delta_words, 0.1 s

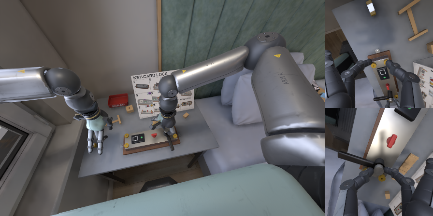R 23 549 296, 0 100 0, -65 0 76, 22, tips 0 -21 145, 23 102 129, 0 19 146, -23 102 129. L -272 492 253, 0 100 0, 16 0 99, 31, tips 0 25 145, 23 -102 129, 0 -24 146, -23 -102 129. Base. Camera 655, 0 77 64, 100 0 0

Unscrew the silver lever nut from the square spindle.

R left 1 ccw 29 close 18t500514495i500494505m500479491r500494505 L right 0 open 1t500500500i500500500m500500500r500500500 B500500500
